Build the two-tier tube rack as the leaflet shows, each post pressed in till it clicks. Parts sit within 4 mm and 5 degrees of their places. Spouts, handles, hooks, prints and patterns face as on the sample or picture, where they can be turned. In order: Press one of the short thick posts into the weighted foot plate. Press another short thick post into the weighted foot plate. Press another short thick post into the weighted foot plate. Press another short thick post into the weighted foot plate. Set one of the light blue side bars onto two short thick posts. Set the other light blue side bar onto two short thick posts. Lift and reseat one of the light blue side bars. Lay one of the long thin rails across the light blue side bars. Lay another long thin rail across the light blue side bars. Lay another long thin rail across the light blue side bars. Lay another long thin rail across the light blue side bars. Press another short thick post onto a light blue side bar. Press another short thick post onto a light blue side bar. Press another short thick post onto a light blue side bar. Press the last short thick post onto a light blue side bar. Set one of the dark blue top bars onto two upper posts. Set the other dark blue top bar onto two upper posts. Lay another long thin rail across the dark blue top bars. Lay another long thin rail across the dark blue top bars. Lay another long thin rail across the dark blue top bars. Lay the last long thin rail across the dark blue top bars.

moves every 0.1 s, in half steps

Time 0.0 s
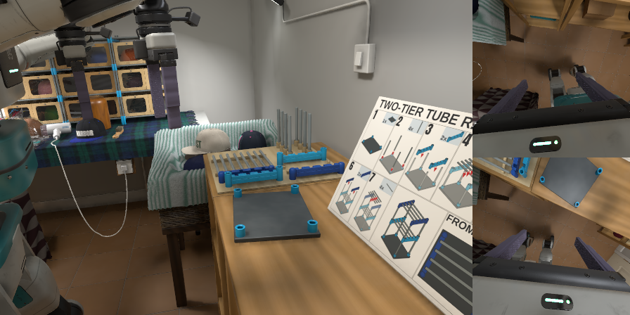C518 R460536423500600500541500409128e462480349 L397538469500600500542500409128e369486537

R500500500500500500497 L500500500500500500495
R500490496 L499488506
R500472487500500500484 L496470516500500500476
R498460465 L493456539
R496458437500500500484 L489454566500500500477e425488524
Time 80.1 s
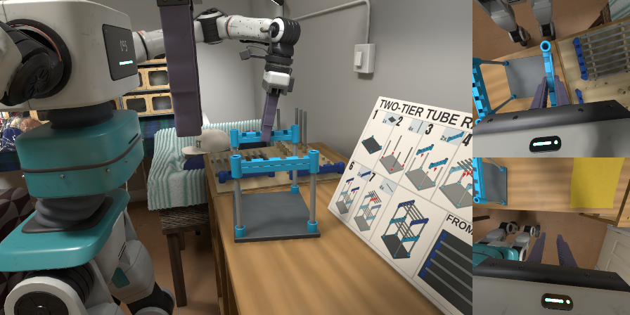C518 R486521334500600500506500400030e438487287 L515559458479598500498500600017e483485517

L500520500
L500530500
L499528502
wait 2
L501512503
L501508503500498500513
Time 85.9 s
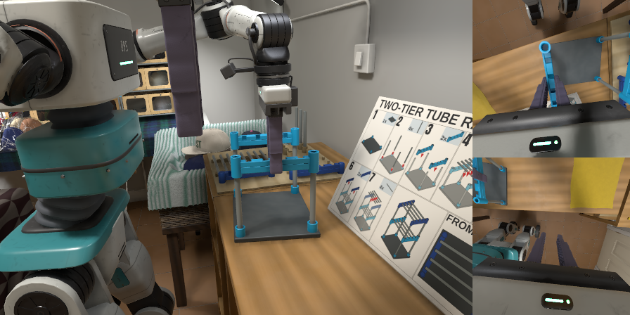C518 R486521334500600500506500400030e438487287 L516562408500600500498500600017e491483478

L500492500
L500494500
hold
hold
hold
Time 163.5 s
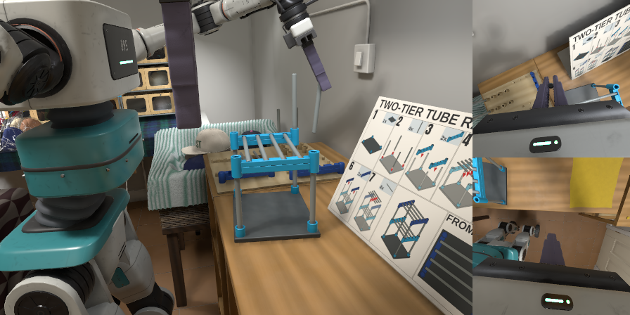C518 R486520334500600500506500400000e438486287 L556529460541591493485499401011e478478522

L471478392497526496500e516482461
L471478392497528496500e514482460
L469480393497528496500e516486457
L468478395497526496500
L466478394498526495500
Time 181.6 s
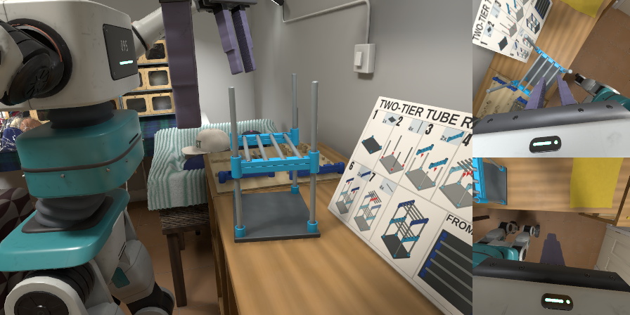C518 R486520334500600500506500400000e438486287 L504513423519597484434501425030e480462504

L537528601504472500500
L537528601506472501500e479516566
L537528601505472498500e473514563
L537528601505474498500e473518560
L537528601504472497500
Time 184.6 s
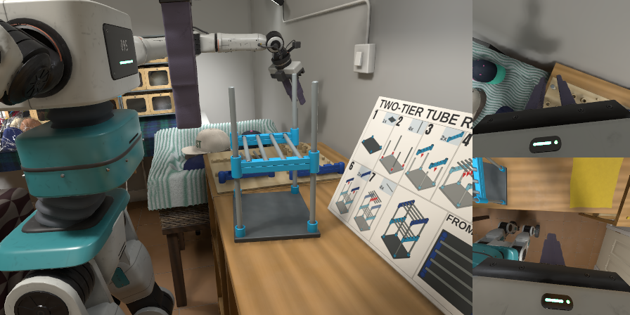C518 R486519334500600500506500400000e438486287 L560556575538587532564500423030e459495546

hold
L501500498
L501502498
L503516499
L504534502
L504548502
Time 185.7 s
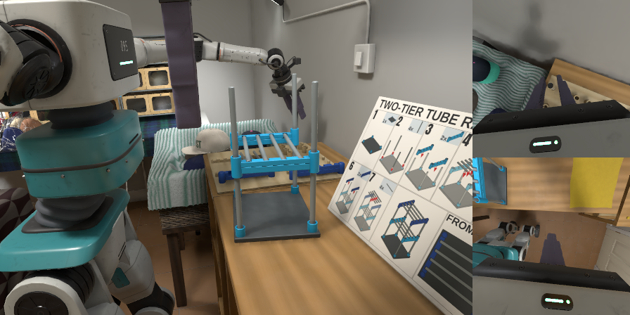C518 R486519334500600500506500400000e438487287 L560571575539587532564500423030e461499545

hold
L500500500500500500470
L500500500
hold
hold
hold
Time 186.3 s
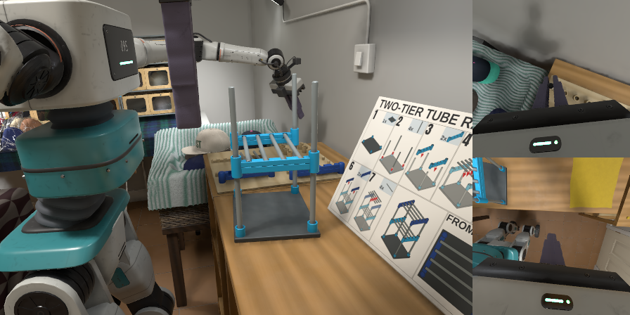C518 R486520334500600500506500400000e438487287 L560571575539587532564500423011e461499545

hold
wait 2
L500476500
L500450500
L498422499
L495408493499504502500
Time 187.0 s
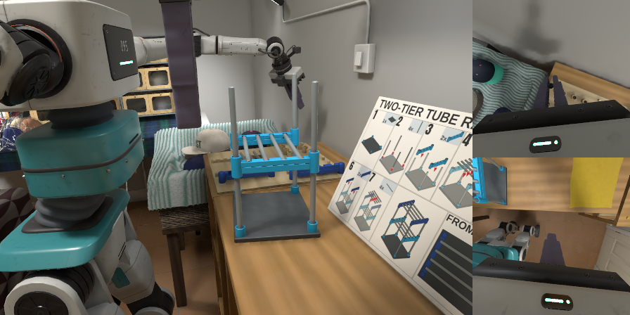C518 R486520334500600500506500400000e438487287 L560558574539586532563500423011e460496546

L480412465499514506500
L467430435500524509500
L456450416499530511500
L451466404496534512500
L449476400496536512500
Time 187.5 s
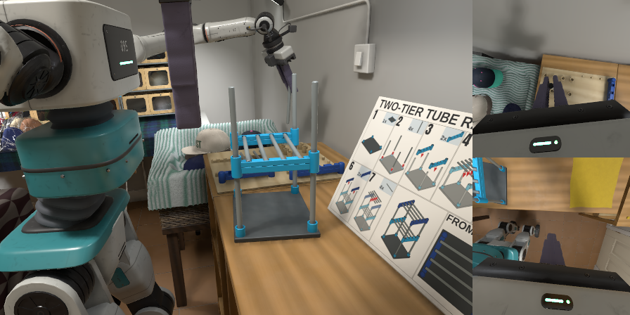C518 R486520334500600500506500400000e438486287 L550542554539590521542503409011e451490550

L447478399497538510500
L448478398495538509500
L448480398495538509500e477490508
L448480398496538507500
L448478398494538506500
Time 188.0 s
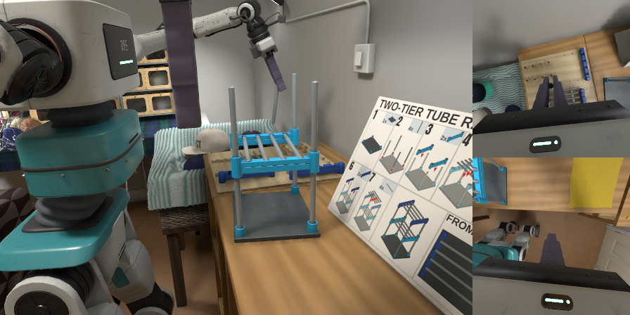C518 R486519334500600500506500400000e438486287 L536536527538593505507503400011e444488554

L448478398494538503500
L447478399495540502500
L447478399495540502500
L448476398496538500500
L449476396496538498500e502484496
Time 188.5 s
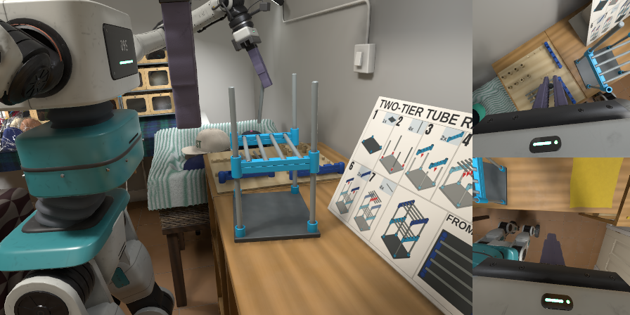C518 R486520334500600500506500400000e438486287 L521529500536592489471500404011e442487554

L448476398495538497500
L448476398493538496500
L448476398493538496500
L448476398494538494500
L449476400495538493500
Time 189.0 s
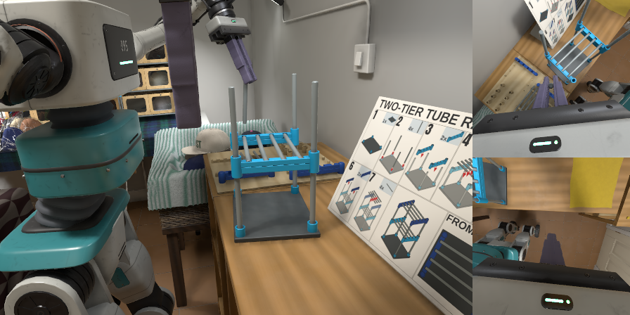C518 R486519334500600500506500400000e438486287 L509523475534590474443498418011e445483552

L450478403494536490500e519478485
L453484409494534490500e520478484
L465500434495524493500
L480512460497514496500
L492512482498506499500
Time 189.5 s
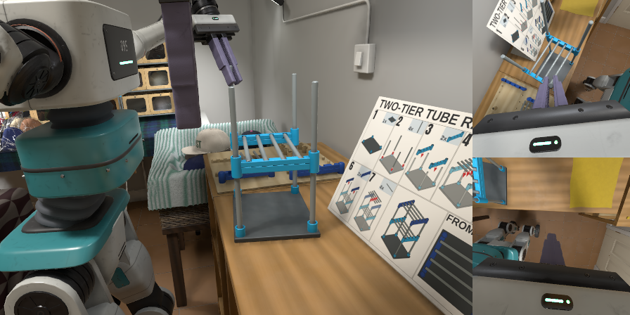C518 R486520334500600500506500400000e438486287 L498521455533587462424501435011e450479549

hold
hold
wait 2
L502500501
L504500502
hold
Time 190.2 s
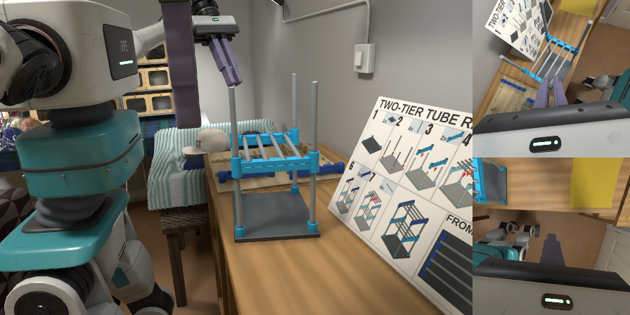C518 R486520334500600500506500400000e438486287 L498522454532587462423500436011e450479548

hold
hold
L500504500
L500508500499500502500
L500512500
L500518500
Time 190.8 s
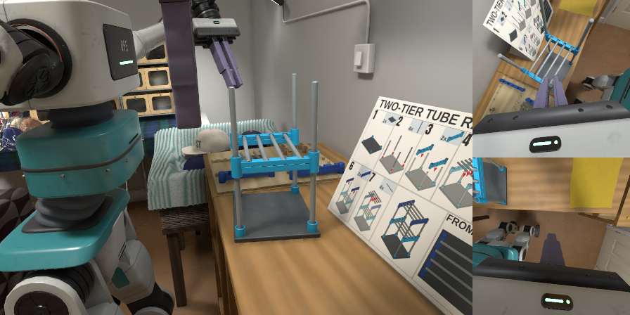C518 R486520334500600500506500400000e438486287 L498524454532587461423500436011e450480549

L499524502
L499528502
L500528500
L500526500
L500528500500502500500
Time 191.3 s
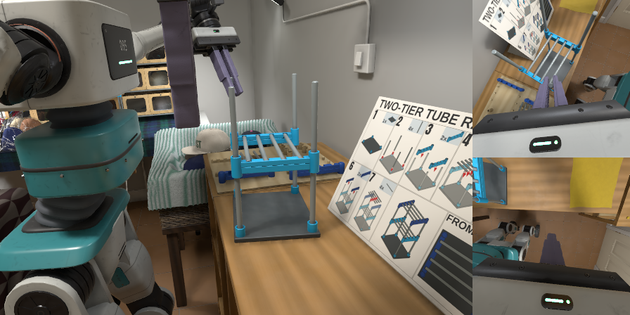C518 R485519334500600500506500400000e438486287 L498528454533586461423500436011e450483550

L500532500
L500532500
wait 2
L500524500
L500516500
L500508500
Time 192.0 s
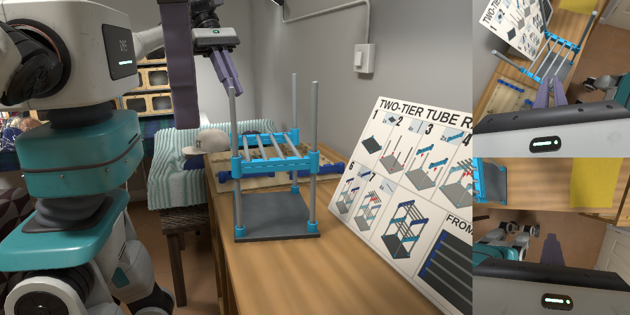C518 R485520334500600500506500400000e438487287 L498528454533586460423500436011e449484550

L500504500503500504515
hold
hold
hold
L500500500502500501500
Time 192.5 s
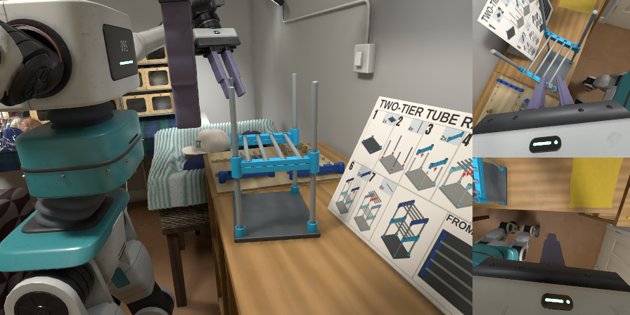C518 R486519334500600500506500400000e438486287 L498529454532586461423499436026e450483550

hold
hold
hold
hold
L500478500500500500503e496484498
L500452500
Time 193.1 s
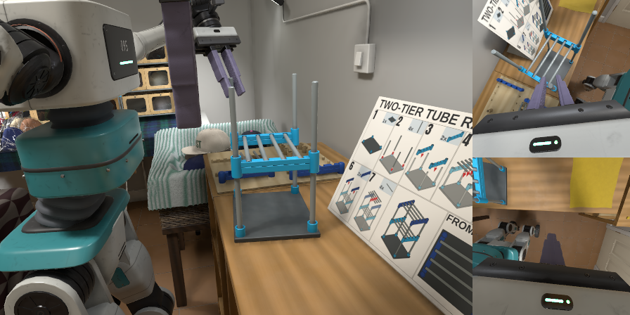C518 R486519334500600500506500400000e438486287 L498528454532587461423500436026e450482549

L500424500
L505412503499498502500
L535440519502484508500
L566482537505470516500e523478478
L584524547506462519500
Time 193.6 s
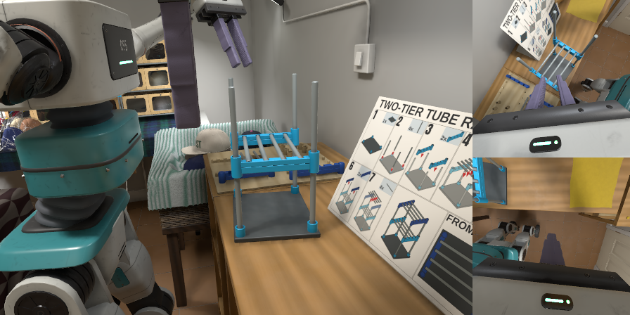C518 R485520334500600500506500400000e438486287 L505511458530589466431496428029e453475545

L587548549505458516505
L585558550505458516500
L583560549506460514500
L584562547507460513500e536506476
L582564546508458511500e535504473
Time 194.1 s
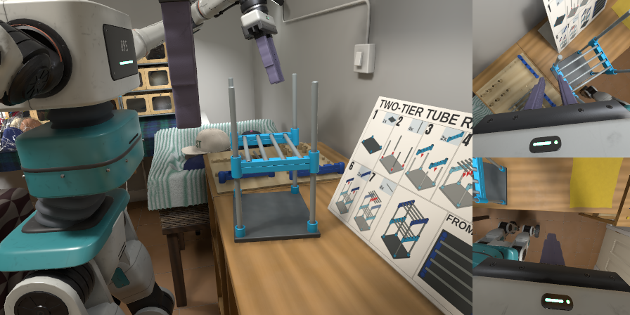C518 R486519334500600500506500400000e438486287 L526524470526594480460491409034e463476539

L578568546507460508500
L574574544508462506500
L570582539507466504500
L564588534507468504500
L554594531505472503500
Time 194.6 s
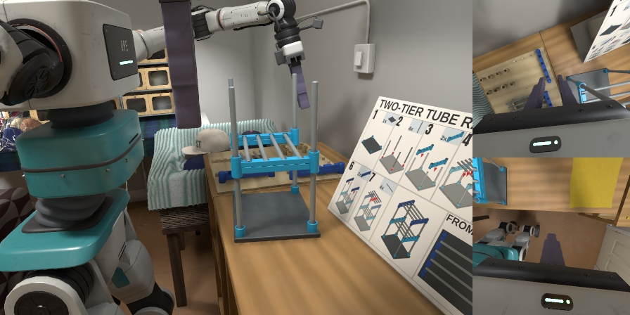C518 R486520334500600500506500400000e438486287 L546544482522597495495496400034e473482531

L547598527506476501500
L538604522504482500500e527536476
L530606516503486499500
L521606511503490499500
L514600508503492499500
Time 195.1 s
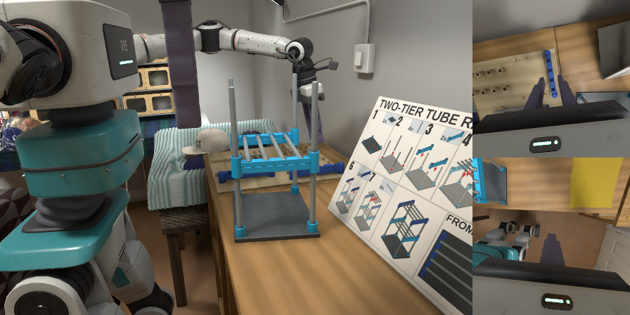C518 R486519334500600500506500400000e438486287 L557574488520598503514500401034e481493524

L507578504
L502552501
L500526500
hold
hold
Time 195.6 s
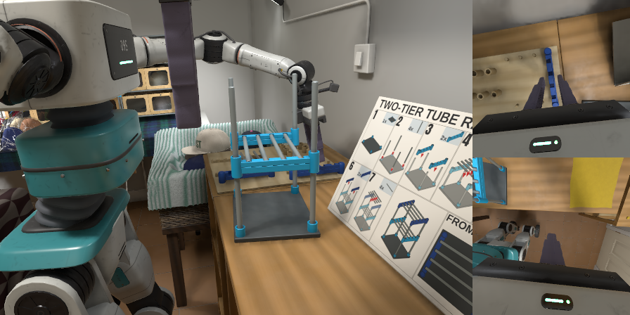C518 R486519334500600500506500400000e438486287 L558586489520598504516501401034e482499522

hold
hold
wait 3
L500512500498500499500
L500526500
L497540501
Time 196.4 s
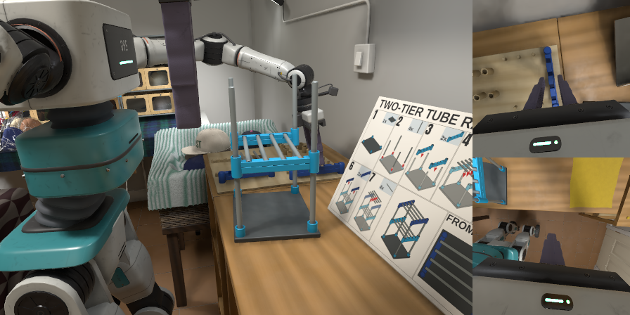C518 R486519334500600500506500400000e438486287 L558590489521598503516500401034e482501522

L500544500
L500538500
L501526498
L500514500
hold
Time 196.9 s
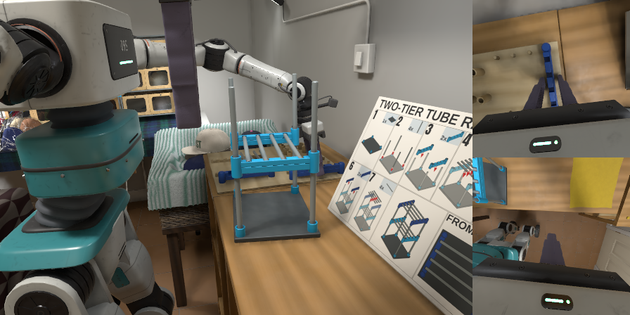C518 R486520334500600500506500400000e438486287 L558597489521598503516500401034e483505521

hold
L500500500500500500466
hold
hold
hold
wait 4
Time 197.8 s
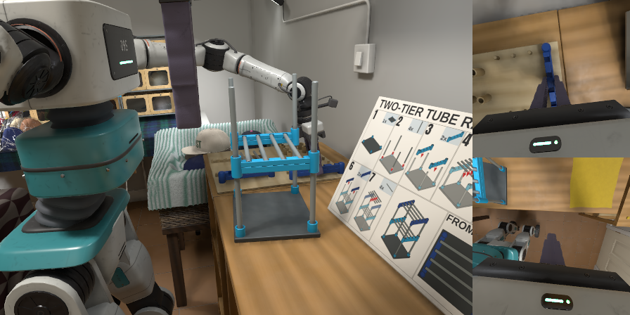C518 R486520334500600500506500400000e438486287 L558597489521598503516500401017e483505521

L498476499
L498450499
L500426500
L499416497
L499402497
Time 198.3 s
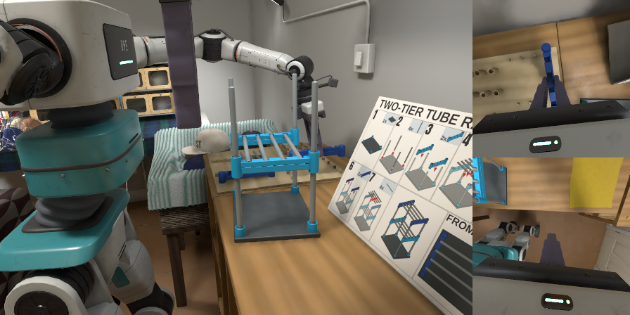C518 R486520334500600500506500400000e438486287 L558580488521598503516500401017e481498523

L497396494
L496394491e493446501
L494394490e492446498
L493394487e494452494
L492396482499502502500e494454490
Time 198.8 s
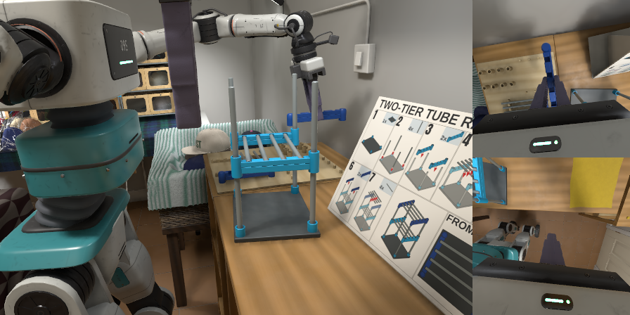C518 R486519334500600500506500400000e438486287 L556551485521598503516500401017e479484524

L490396476
L485398472
L484400466500502500500
L479404462
L474410450500502500500
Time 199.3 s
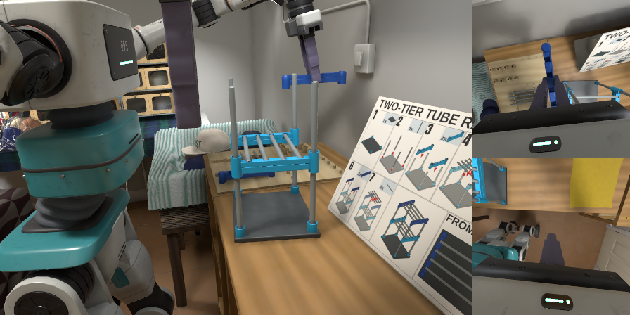C518 R486519334500600500506500400000e438486287 L552524476521598502514499401017e478472519

L470416441500502500500
L466428432502504501500
L462442423500504500500
L457460414500504500500e498466461
L451476408500506500500e499470459
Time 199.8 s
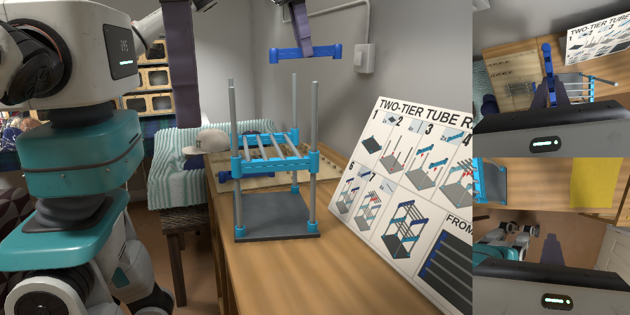C518 R486519334500600500506500400000e438486287 L541508456521598502511500401017e478462509

L450492406500506500500e505478457
L451502404
L451506404500504500500
L451506404500506500500
L451506404499506502500
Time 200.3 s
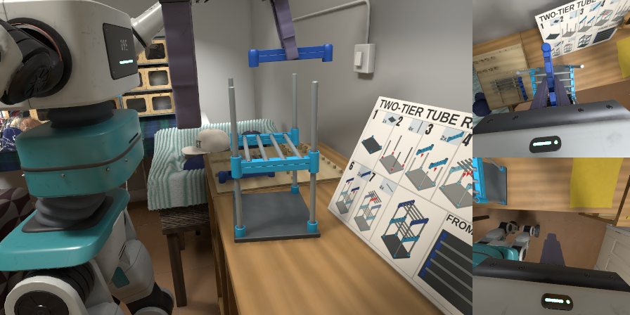C518 R486520334500600500506500400000e438486287 L528508429521598502506501400017e479457495

L452508407499506502500
L453510409498504499500
L457514418498504499500
L470520441e497498458
L484524466500502500500
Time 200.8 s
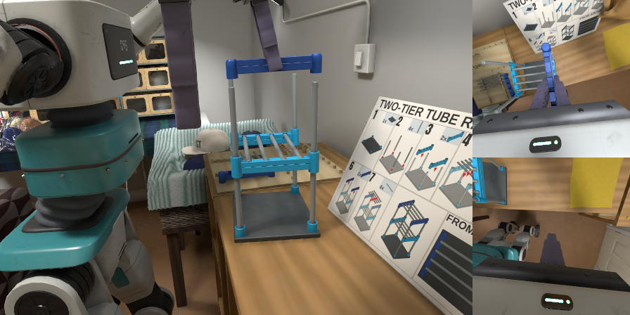C518 R485520334500600500506500400000e438486287 L517512409521598501503501400017e480456479

L493516487
L497506496
hold
hold
L502504501497500501500
L502508501
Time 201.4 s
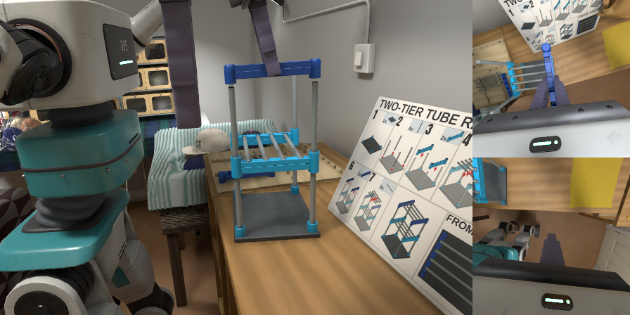C518 R486520334500600500506500400000e438486287 L517514408521598500502500400017e480457479

L502512501
L500516500
L500520500
L500522500
L500520500499502502500
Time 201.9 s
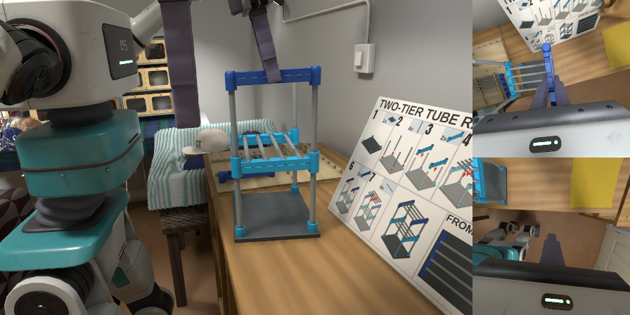C518 R485519334500600500506500400000e438486287 L517517408522598500502499400017e481458480

hold
L500510500
hold
L500508500501500503500
hold
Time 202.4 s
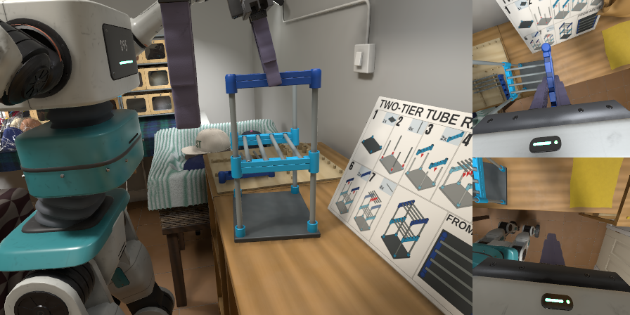C518 R485520334500600500506500400000e438486287 L517518408522598499502499400017e481459480

hold
hold
L499518502
L499528502
L500526500
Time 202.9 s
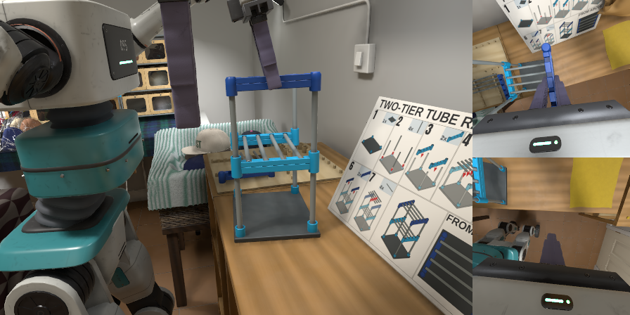C518 R485519334500600500506500400000e438486287 L517520408522598499502499400018e482460480

L500518500
L500516500
hold
hold
L500512500
L500508500
L500506500
L500504500500500500513
L500502500
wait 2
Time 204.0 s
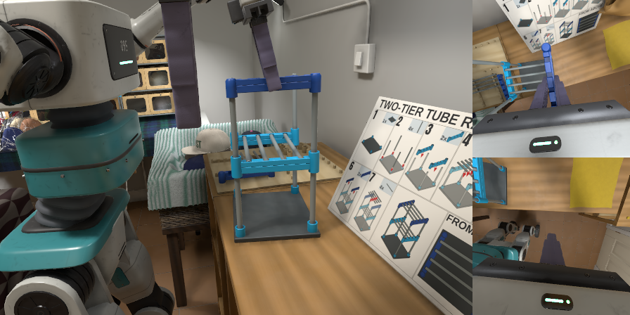C518 R486519334500600500506500400000e438486287 L517520408522598499502499400017e482460480

hold
hold
hold
hold
L500478500500500500504
L501452503
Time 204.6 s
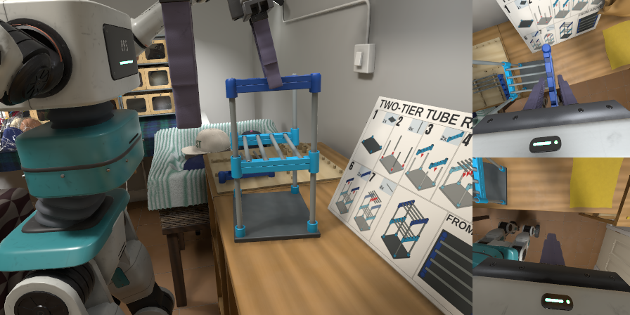C518 R486519334500600500506500400000e438486287 L517517408522598499502499400034e481459480

L499426511499500502500
L496420525501498503500
L490456558500496504500
L485502587499496506500e494498583
L483534600500496509500e495510599
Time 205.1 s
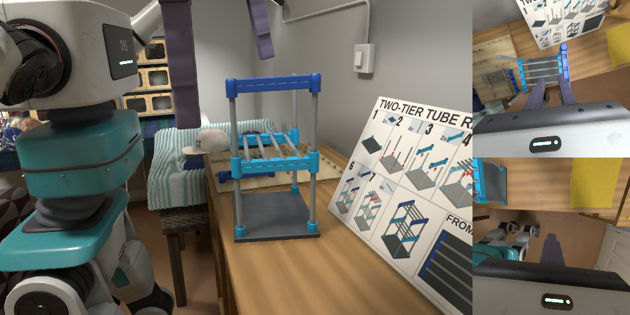C518 R486520334500600500506500400000e438486287 L514507422518598499504498400034e478455490

L484548598501496507500
L484556594501494507500
L484556594500494509500
L484556594502496510500
L482558593502496508500e476534580
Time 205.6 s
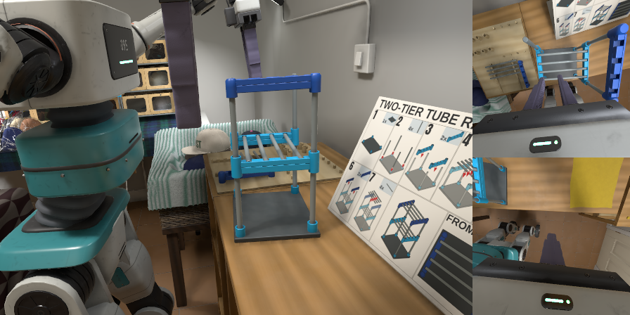C518 R486519334500600500506500400000e438486287 L510522448511599500509499400034e475463516

L483560591501494507500e469534576
L484562589501494507500
L484566585501496507500
L487572579501496507500
L487578575502496505500
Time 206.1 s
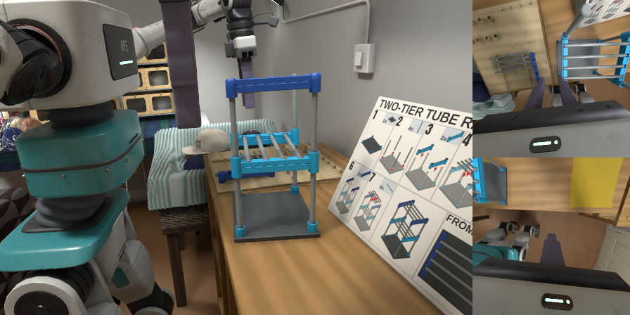C518 R486519334500600500506500400000e438486287 L506541472505600500513499401034e466475535

L488582569502498505500
L489588562502498505500e468538539
L491594556500496504500
L493598544501496503500
L493600535
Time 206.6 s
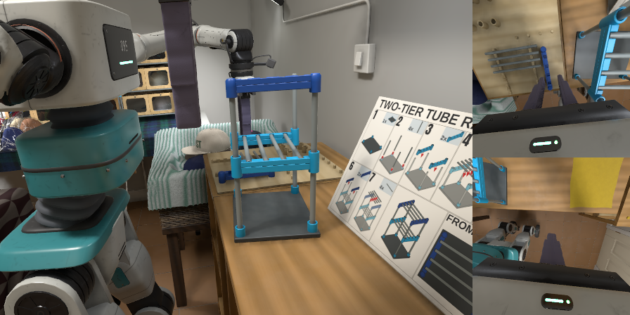C518 R486519334500600500506500400000e438487287 L503564486501600500516500401034e458487546

L496600525502500501500
L497594519
L499574511500498500500
L500550504e506512497
L500526500500500500500
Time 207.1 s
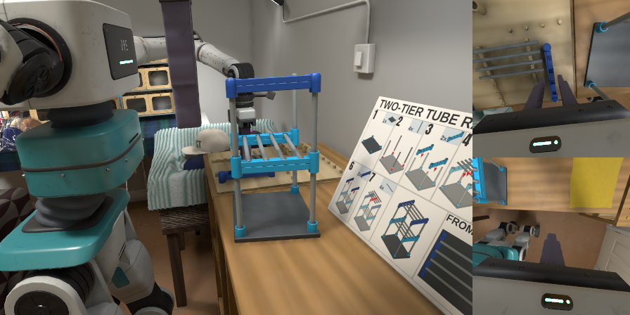C518 R486519334500600500506500400000e438486287 L502586490500600500517500401034e459496547

hold
hold
hold
hold
L502522501
L502546501498500499500
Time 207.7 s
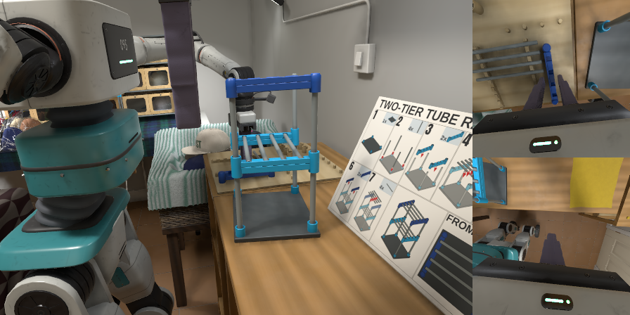C518 R486520334500600500506500400000e438486287 L503590490500600500516500401034e459497546

L502554501
L502544501
L500526500
hold
hold
L500500500500500500466
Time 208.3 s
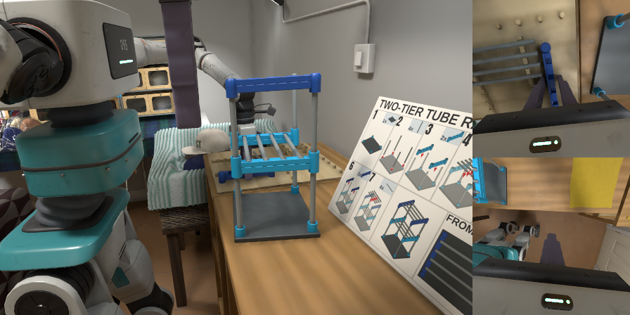C518 R486520334500600500506500400000e438486287 L503598490500600500516500401034e461501545

hold
hold
hold
hold
hold
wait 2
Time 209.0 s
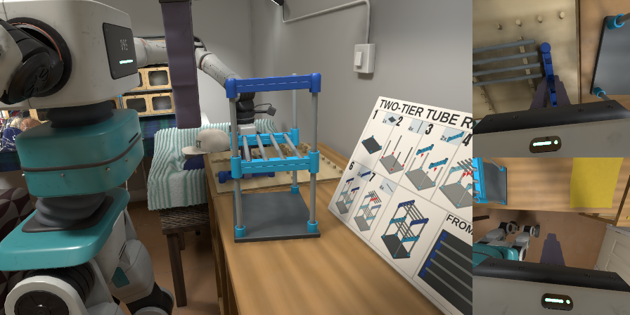C518 R486520334500600500506500400000e438486287 L503598490500600500516500401017e461501545

L500478500
L500454500
L500432500
L501418498
L501408498
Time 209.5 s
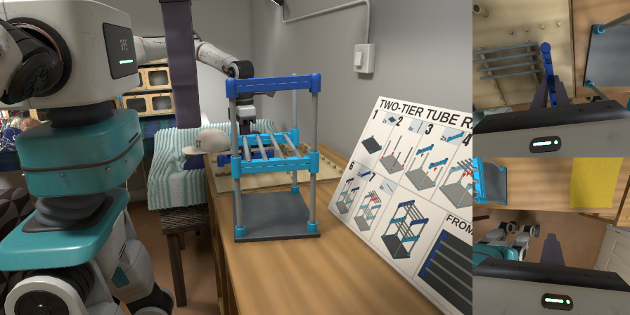C518 R486520334500600500506500400000e438486287 L503582490501600500516500401017e458496547

L499402497e490460502
L500400496e491456500
L503400495
L504400493
L503402490502502501500
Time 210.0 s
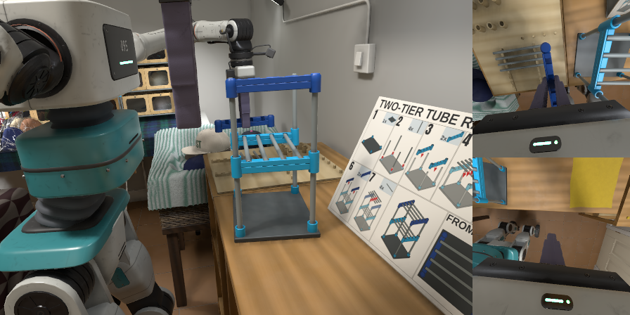C518 R486519334500600500506500400000e438486287 L503554489501600500516500401017e455486547

L505402487
L508402486500502500500e507458483
L508402481e510454478
L508404477500504500500e517458473
L512408468e524456463
